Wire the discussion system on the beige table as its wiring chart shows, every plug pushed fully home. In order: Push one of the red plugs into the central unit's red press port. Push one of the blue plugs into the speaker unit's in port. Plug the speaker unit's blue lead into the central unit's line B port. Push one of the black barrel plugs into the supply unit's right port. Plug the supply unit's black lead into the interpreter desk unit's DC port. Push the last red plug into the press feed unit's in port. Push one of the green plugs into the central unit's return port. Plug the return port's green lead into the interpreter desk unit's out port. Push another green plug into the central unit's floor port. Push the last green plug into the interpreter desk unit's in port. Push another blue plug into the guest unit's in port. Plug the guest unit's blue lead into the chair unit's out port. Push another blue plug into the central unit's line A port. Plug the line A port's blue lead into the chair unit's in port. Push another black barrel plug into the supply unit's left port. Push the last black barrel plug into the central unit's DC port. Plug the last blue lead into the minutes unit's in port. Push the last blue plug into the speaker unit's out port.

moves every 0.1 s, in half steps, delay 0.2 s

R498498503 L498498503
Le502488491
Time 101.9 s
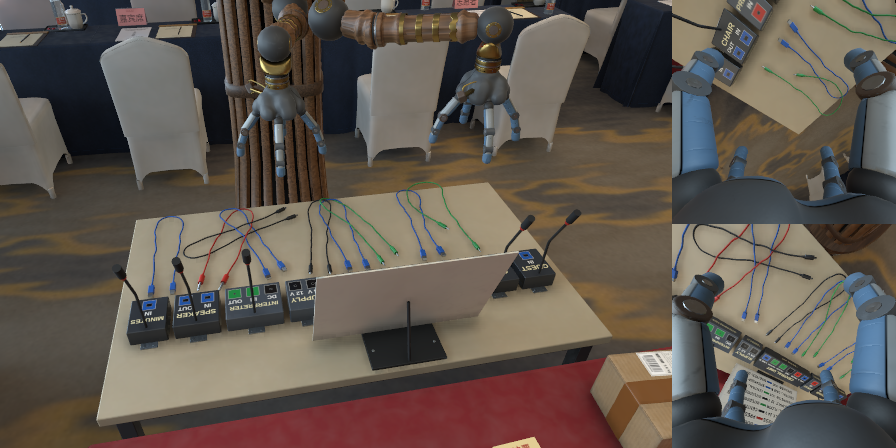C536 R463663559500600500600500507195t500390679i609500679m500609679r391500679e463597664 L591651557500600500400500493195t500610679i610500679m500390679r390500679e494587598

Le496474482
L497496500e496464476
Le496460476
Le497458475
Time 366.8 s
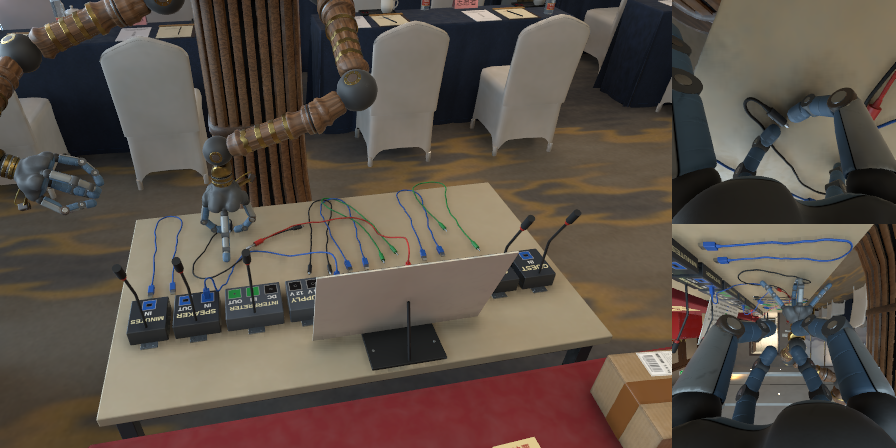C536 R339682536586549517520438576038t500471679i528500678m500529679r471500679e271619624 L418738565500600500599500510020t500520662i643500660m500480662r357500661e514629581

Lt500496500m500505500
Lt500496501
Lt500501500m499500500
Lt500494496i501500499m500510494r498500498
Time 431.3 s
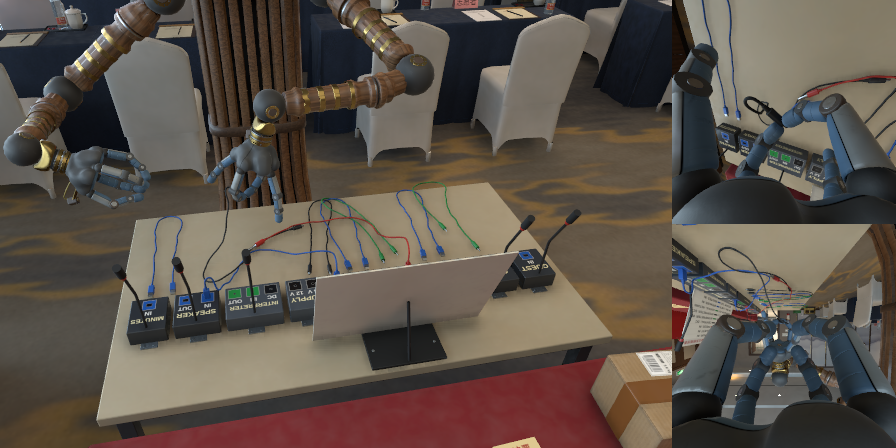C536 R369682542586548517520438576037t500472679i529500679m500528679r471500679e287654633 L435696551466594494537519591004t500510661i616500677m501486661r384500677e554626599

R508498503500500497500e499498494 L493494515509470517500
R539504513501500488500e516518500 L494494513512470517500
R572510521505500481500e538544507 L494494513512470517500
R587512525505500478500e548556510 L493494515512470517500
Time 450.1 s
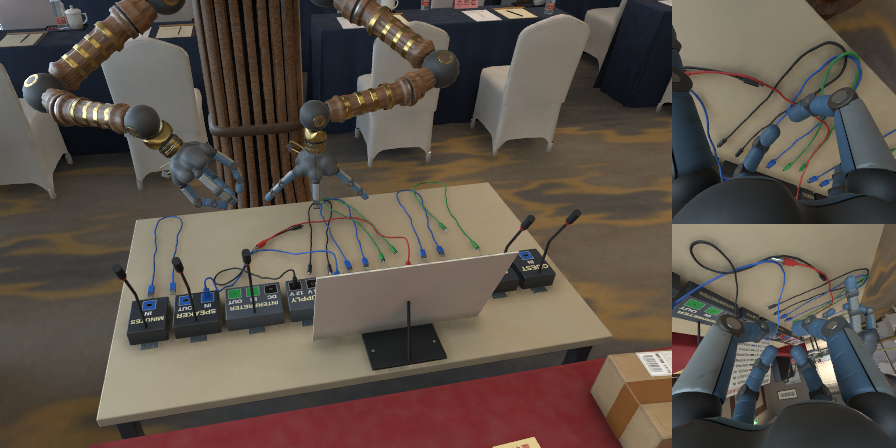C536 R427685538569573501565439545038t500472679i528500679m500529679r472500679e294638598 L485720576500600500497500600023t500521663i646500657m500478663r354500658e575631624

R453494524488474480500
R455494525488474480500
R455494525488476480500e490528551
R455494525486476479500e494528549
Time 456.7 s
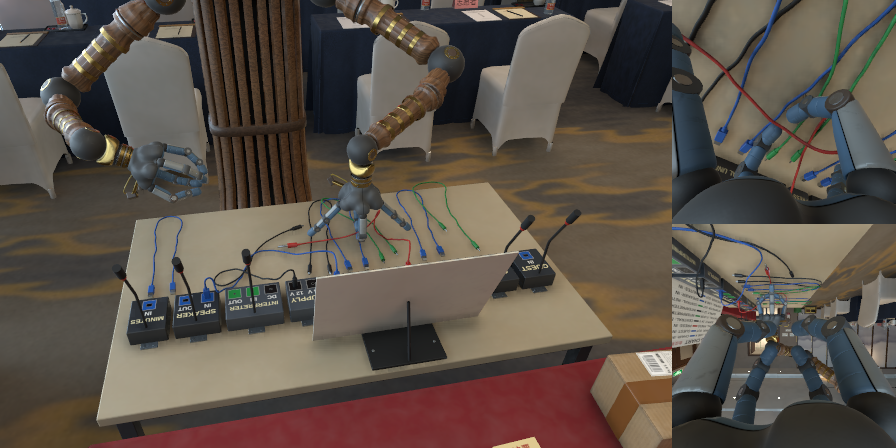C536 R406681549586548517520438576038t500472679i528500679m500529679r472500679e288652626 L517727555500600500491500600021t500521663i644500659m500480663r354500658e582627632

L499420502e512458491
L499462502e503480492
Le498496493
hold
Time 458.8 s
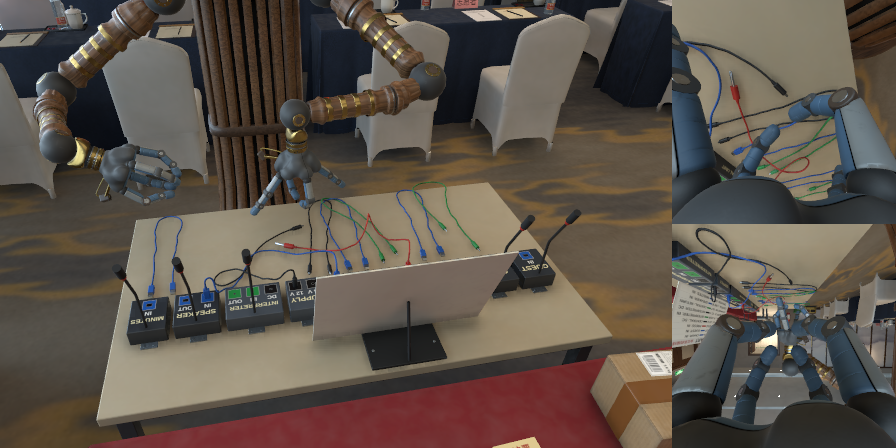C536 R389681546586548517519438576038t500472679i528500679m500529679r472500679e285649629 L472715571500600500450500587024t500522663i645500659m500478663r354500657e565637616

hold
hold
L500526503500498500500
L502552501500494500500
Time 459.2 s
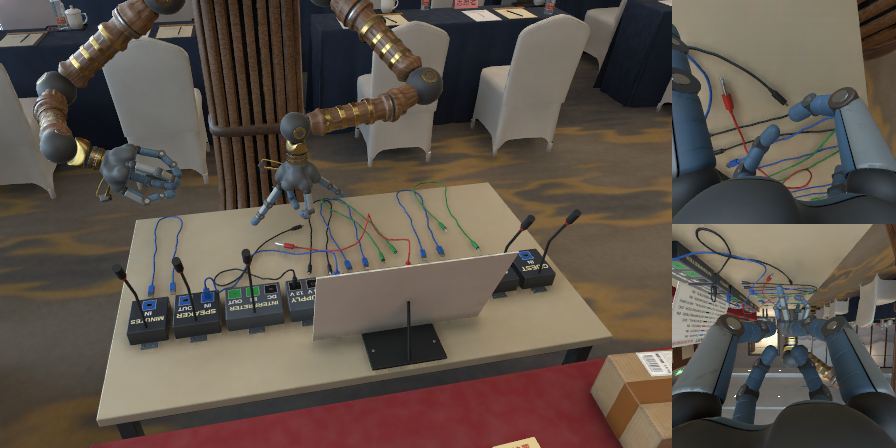C536 R389681546586548517519438576038t500472679i528500679m500529679r472500679e285649629 L472722571500600500450500587024t500522663i645500659m500478663r354500657e564640617

L502556501500494500500
L502546501500496500500e491518505
L500538503e493512502
L500528503497498500500e495510503
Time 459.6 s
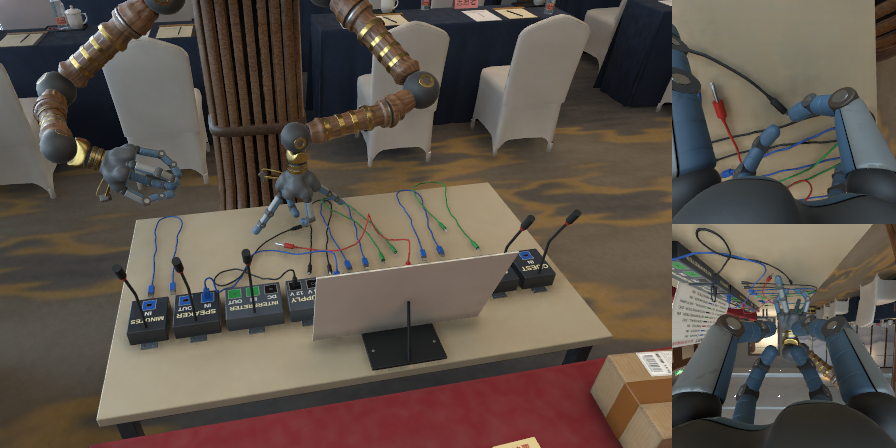C536 R389681546586548517520438576038t500472679i528500679m500529679r472500679e285649629 L472733571500600501447499585024t500522663i645500659m500478663r354500657e562645619

L500516503
L502504501
hold
Lt500498501m500502501
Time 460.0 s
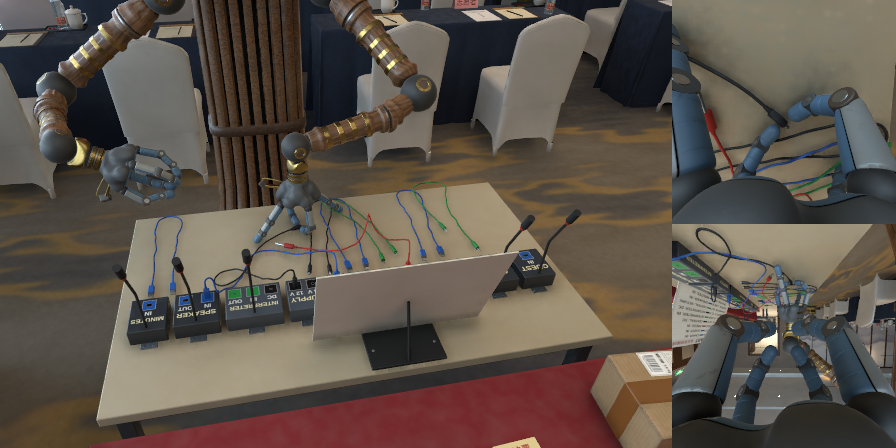C536 R389681546586548517519438576038t500472679i528500679m500529679r472500679e285649629 L472738571500600500446500584024t500522662i645500659m500479662r354500657e561647620

Lt500496500m500504500
Lt500496500m500505500
Lt500495500m500505500
Lt500496501m500504501
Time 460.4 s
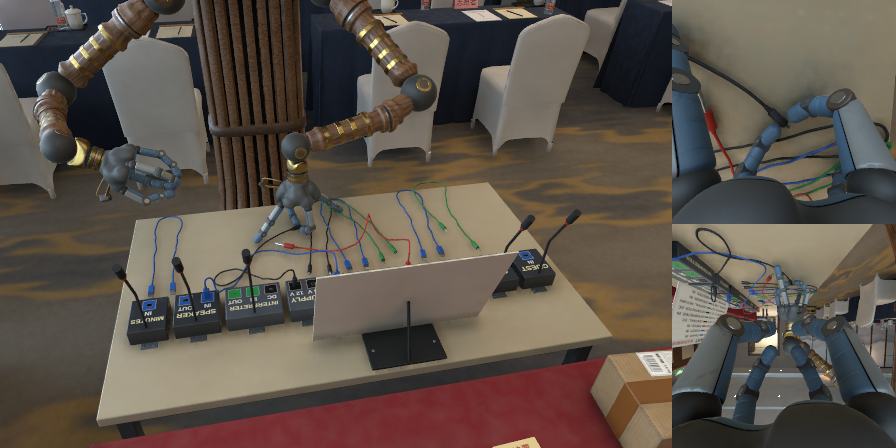C536 R389681546586548517519438576038t500472679i528500679m500529679r472500679e285649629 L472738571500600500446500584016t500518662i645500659m500482662r354500657e561647620

Lt500496501m500504501
Lt500496501m500504501
Lt500495496i499500500m500508494r503500503
Lt500489490i496500503m500517485r507500506
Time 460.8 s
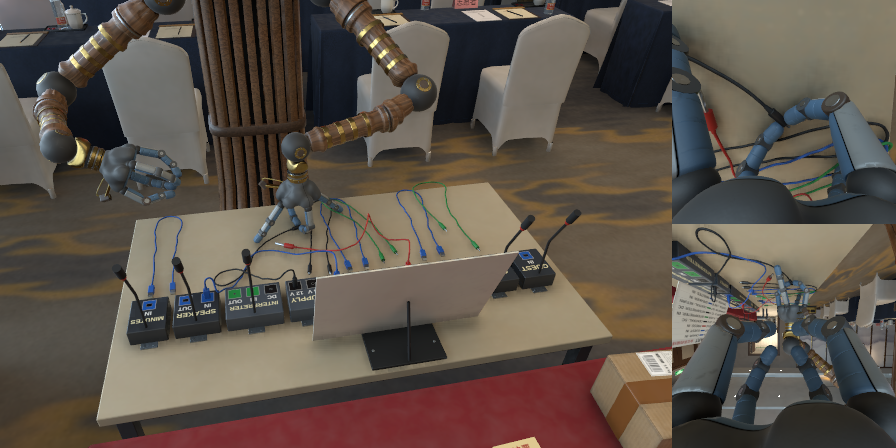C536 R389681546586548517519438576038t500472679i528500679m500529679r472500679e285649629 L472738571500600500446500584008t500514663i645500659m500486663r354500657e561647620

Lt500485485i493500506m500524477r507500506
L502496501t500483487i494500505m500525479r508500506
L502484501i493500505r508500506
L499470502t500484488i493500505r508500506
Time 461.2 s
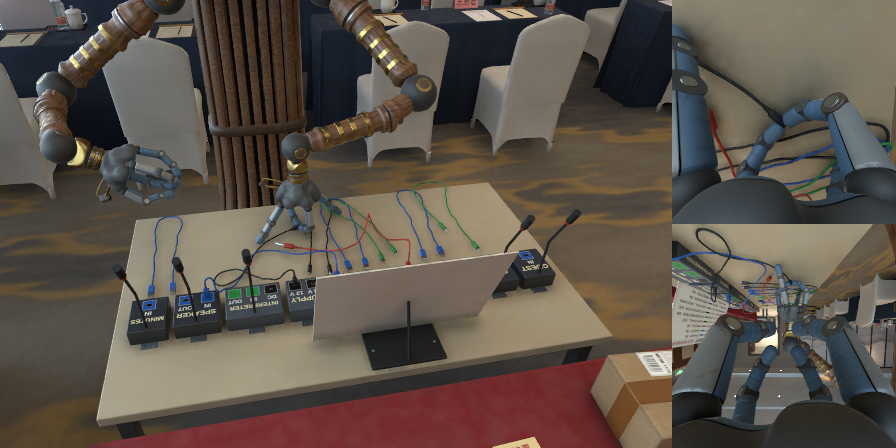C536 R389681546586548517519438576038t500472679i528500679m500529679r472500679e285649629 L472737571500600500446500584004t500512661i638500665m500488661r360500663e561647620

L491460498499504504500i495500503r508500505
L484452495498508509500i494500504r508500505
L476444491496512518500i494500504r508500505e516486505
L470442489495516526500i494500503r508500505e523486513
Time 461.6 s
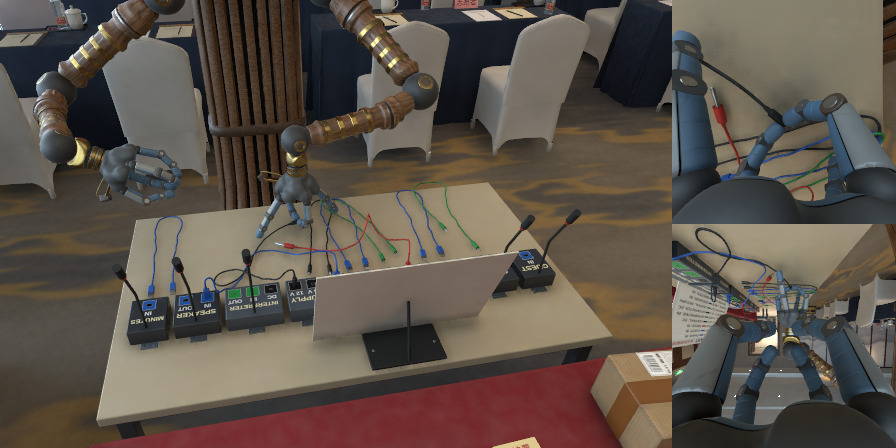C536 R389681546586548517519438576038t500472679i528500679m500529679r472500679e285649629 L470731570498600499448500585004t500511662i630500670m500488662r370500670e562645620

L466438486492516529500i498500501r507500504e522490517
R508498503501500498500 L461436485490516528500i498500501e518494516
R534504512503500490500 L461434485489516530500i496500502e515496517
R564510520502500481500 L461436485489518530500
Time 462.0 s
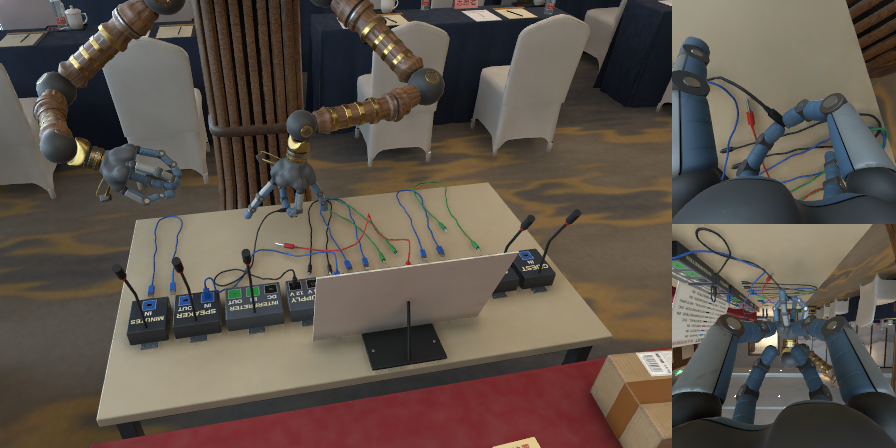C536 R389681546586547517519438576038t500472679i528500679m500529679r472500679e285649629 L461716566477597495460495592004t500511662i625500673m500488662r379500675e567642623

R575510524503500477500e545556508 L461436485488516529500r502500501
R577510525506500477500e547554509 L461436485486516527500i497500501
R575510524506500477500e551556510 L461436485485516529500
R575510524504500475500e555556511 L464440487486514527500
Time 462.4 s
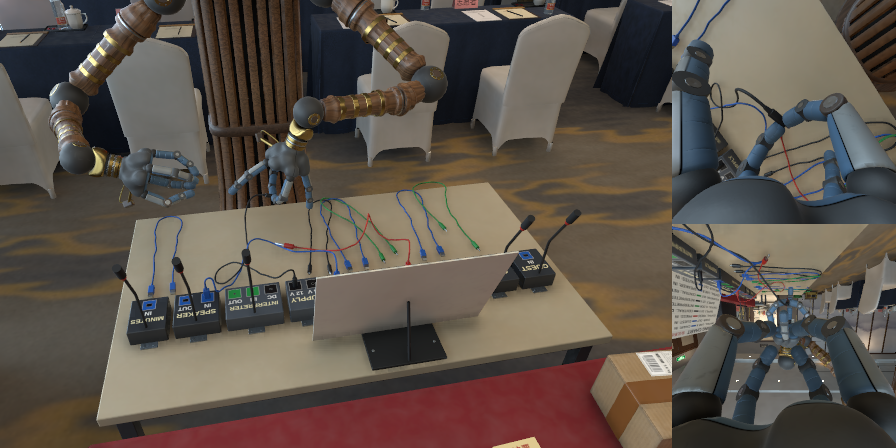C536 R405683550593532519508433574038t500472679i528500679m500529679r472500679e294661632 L451701562456589491474497596004t500511662i620500676m500488662r381500676e569642626

R577510522504500475500e558554513 L479464491491508518500i497500501r501500500
R572510521505500478500e557548512 L493488499
R544506515503500487500e535530507
R515500507501502496500e512510501 Lr502500501
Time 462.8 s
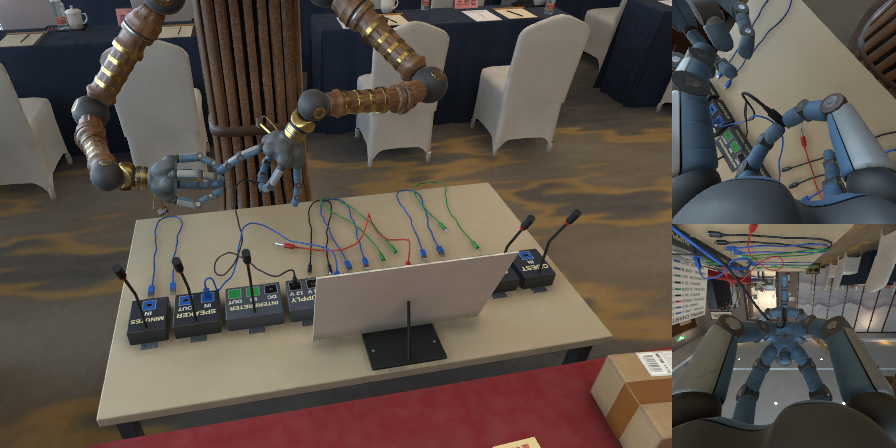C536 R419685555597516520497430572038t500472679i528500679m500529679r472500679e303670634 L445693560444582489481500598004t500511662i617500677m500488662r382500676e570643628

hold
R498498503500500500500
hold
hold
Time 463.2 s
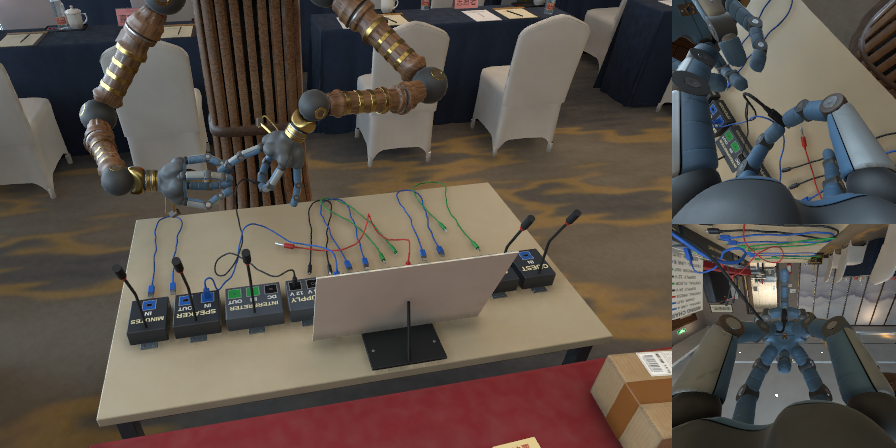C536 R423685556597512519494430571038t500472679i528500679m500529679r472500679e308674635 L445693560444582489480500598004t500511662i616500677m500488662r384500677e570644628

hold
hold
hold
hold
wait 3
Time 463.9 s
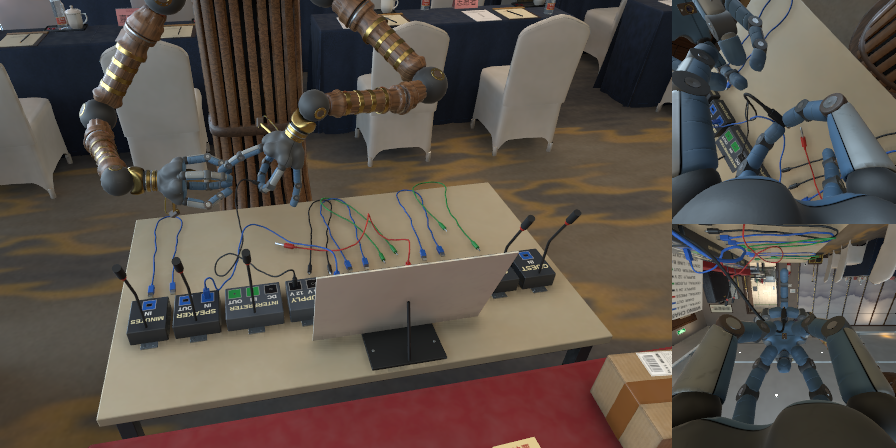C536 R423685556597512519494430571038t500472679i528500679m500529679r472500679e307674635 L445693560444582489480500598004t500511662i616500677m500488662r384500677e570644628

hold
R505498509510508503500t500495500i505500500m500505500r494500500
R512498517521514506500
R514496521523518506500
R517496521525518504500i502500500
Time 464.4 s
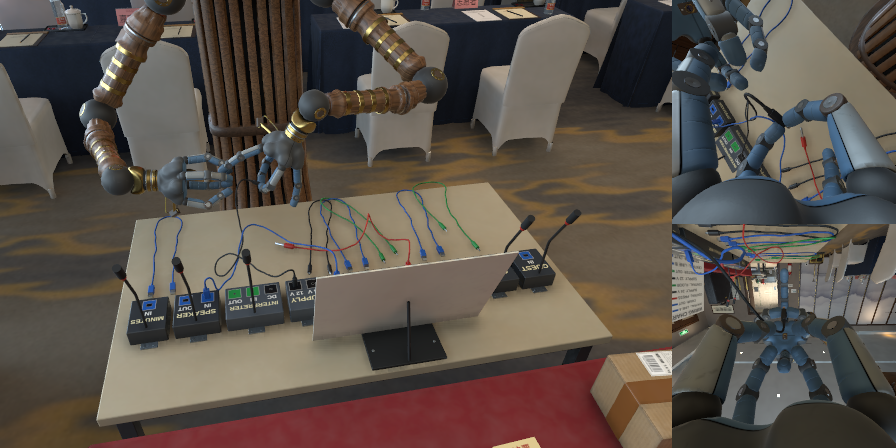C536 R424685556598512516498426567042t500469679i530500679m500531679r469500679e306674639 L445693560444582489480500598004t500511662i616500677m500488662r384500677e570644628

R519496518523518503500e486492524
R522500515520516503500e474480507
R527502511513508503500e476478486
R532504508e493490477
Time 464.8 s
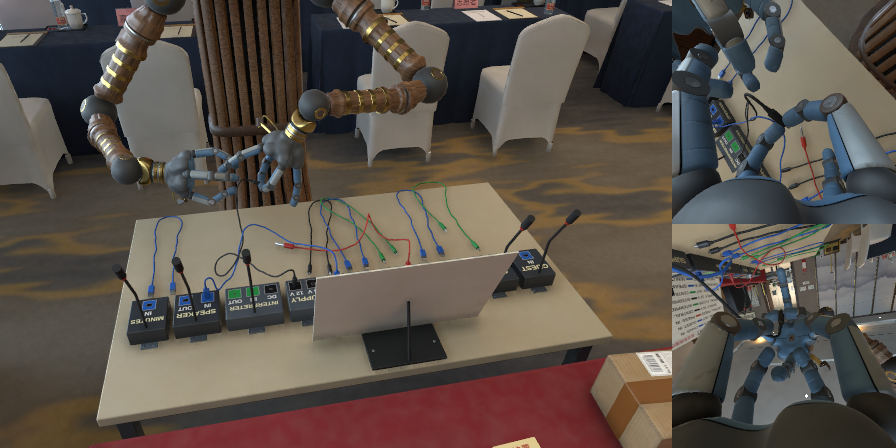C536 R428685560599514505509415552047t500467679i533500679m500534679r466500679e302672645 L446693560444582488480500598004t500511662i616500677m500488662r384500677e570644628

R536504506e509504479
R538506504t500502500i497500500m500497500r502500500e516510482
R527506501t500504500i495500500m500495500r505500500
R516504500t500504500
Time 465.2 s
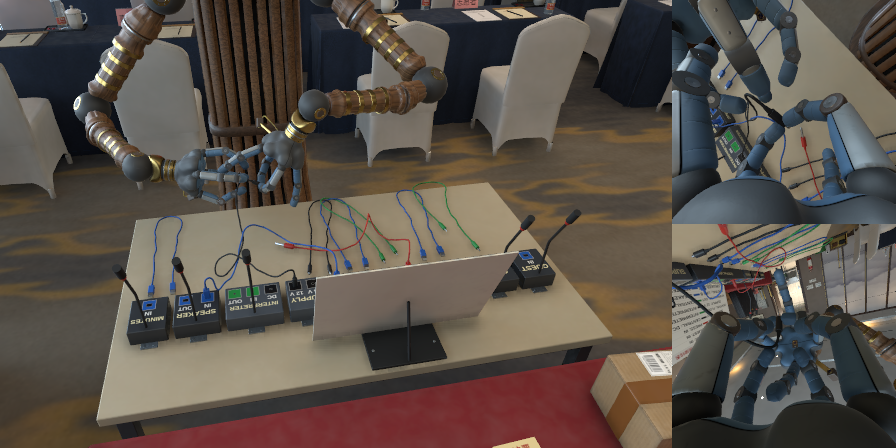C536 R435686561599514504511413548047t500467679i533500679m500534679r466500679e303671641 L445693560444582489480500598004t500511662i616500677m500488662r384500677e570644628

R510504497t500502499i496500498m500496498r504500498
R510504497t500508497i488500495m500488495r511500495
R510504497t500501499i497500499m500497499r503500499
R510504497t500504499i494500498m500494498r506500498
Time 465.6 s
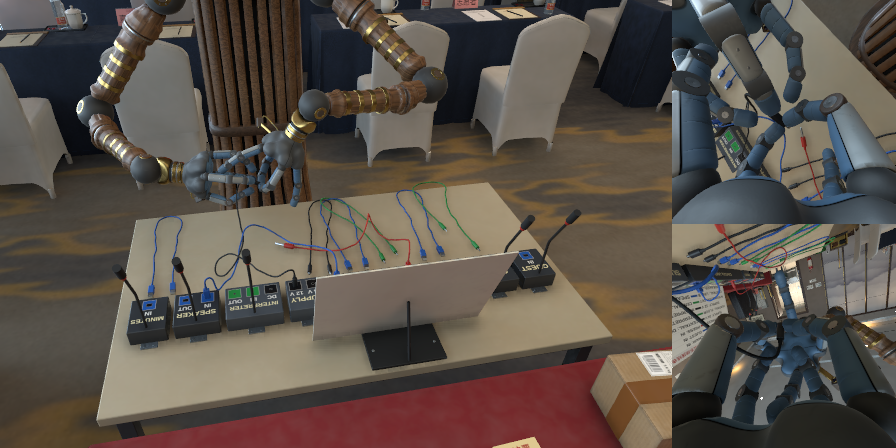C536 R439688560599514504510413548037t500471678i528500678m500528678r472500678e305672639 L446693560444582489480500598004t500511662i616500677m500488662r384500677e570644628

R506504499t500496502i506500503m500506503r495500503
Rt500497502
R500498503
Rt500502501i500500502m500499501r501500501
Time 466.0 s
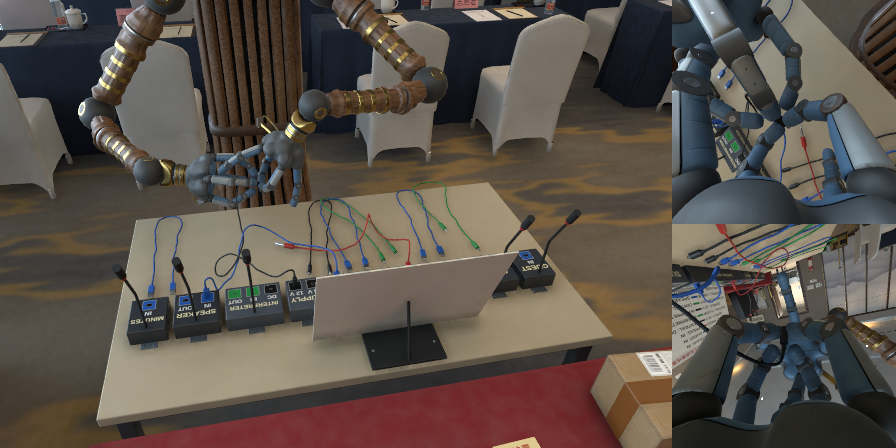C536 R440689559599514504511413548032t500473678i524500677m500525677r475500677e306673638 L446693560444582489480500598004t500511662i616500677m500488662r384500677e570644628

Rt500508500i493500500m500492500r507500500
Rt500512500i489500500m500488500r512500500
Rt500513500i487501500m500488500r512500500
Rt500503499i494501498m500495498r505500498
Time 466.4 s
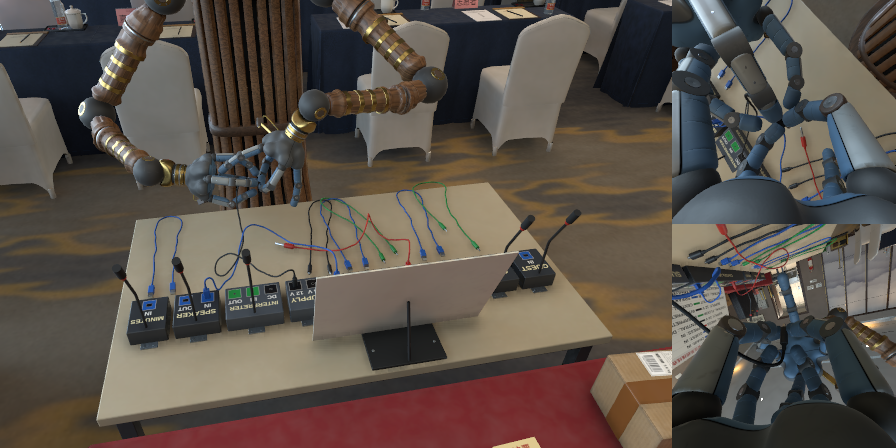C536 R440689559599514504511413548027t500477679i524499679m500524679r476500679e306673638 L446693560444582489480500598004t500511662i616500677m500487662r384500677e570644628

Rt500511493i481502489m500482490r517500490
Rt500518487i470502479m500471480r529500480
Rt500523484i467501475m499466474r534501474
Rt500518488i475500483m499472480r528501480
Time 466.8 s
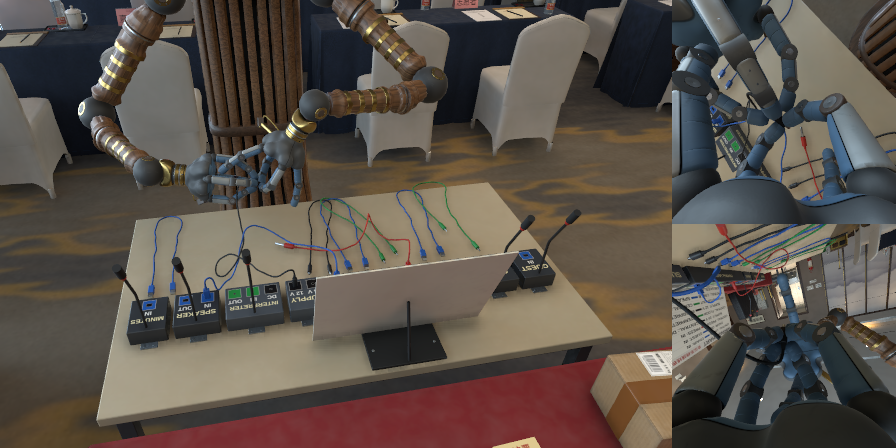C536 R440688559599514504511413548007t500487676i512499676m501514677r485499677e306673638 L446693560444582489480500598004t500511662i616500677m500487662r384500677e570644628

Rt500516491i479500486m499475483r525501483
hold
Rt500516490m498474482
hold
Lt500484486m502526478
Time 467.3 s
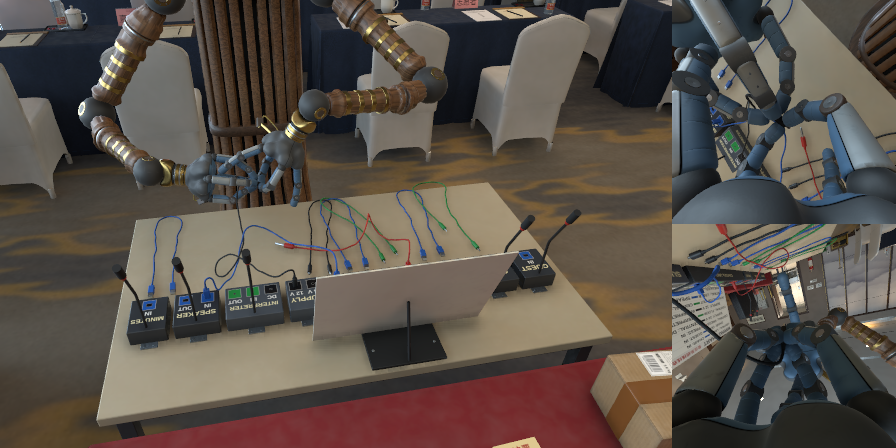C536 R440689559599514504511413548006t500488677i511499676m501513677r486500677e306673638 L446693560444582489480500598004t500511662i616500677m499487662r384500677e570644628

R502496501
R501496498 Lt500483485m502526477
R501496498t500517488i477500484m498473480r527501481
Rt500520486i474500481m497469477r531501478 Lt500487489m501521483
Rt500522484i470500478m497466473r534501474 Lt500496497m500508495
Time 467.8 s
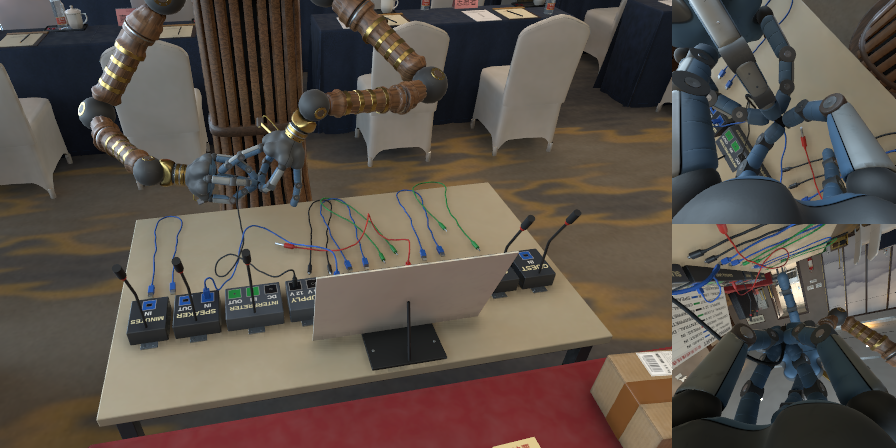C536 R441688559599514504511413548006t500488676i511499676m501513677r486500677e306673638 L446693560444582488480500598004t500511662i616500677m500487662r384500677e570644628

Rt500523483i469500476m497464471r536501472 Lt500501500m500501500
Lt500501500m500499500
Lt500502499m500499499
Lt500502499m500498499
Lt500504500m500497500
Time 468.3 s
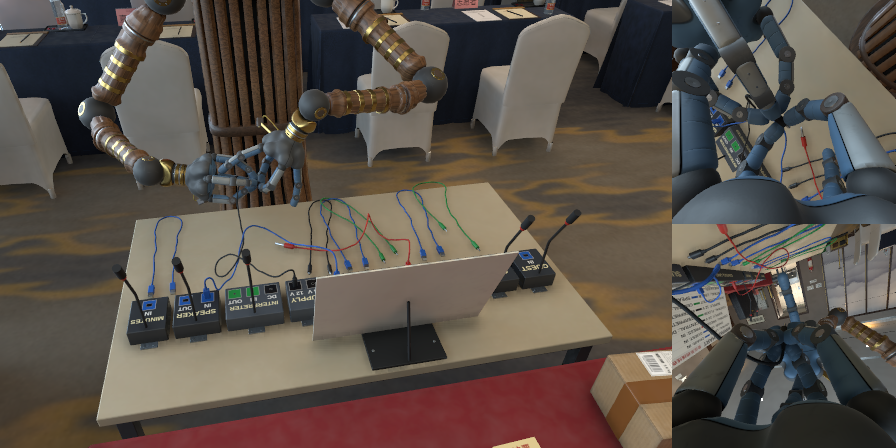C536 R440688559599514504511413548005t500488676i511499675m501513677r486500676e306673638 L446692560444582488480500598008t500513663i616500677m500485663r384500677e570644628

Lt500503500m500497500
L500498503t500503500i504500498m500497500r496500498
L509486507t500505500i516500492m500494500r483500491
R500498503502502501500 L517472514t500504501i520500488r479500488
